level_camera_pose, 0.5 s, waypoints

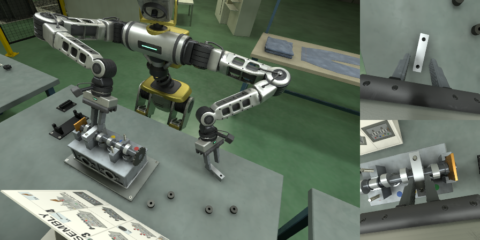R -258 509 493, -18 91 -36, -89 0 45, 20. L 187 631 442, 27 91 -30, -75 1 -66, 41. Base. Camera 681, 6 68 73, 100 -9 0
R436627373482591464411500545020 L547658361527591470425501434041 B500500500

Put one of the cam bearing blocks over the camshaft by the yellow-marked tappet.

R436628373482591464411500545030
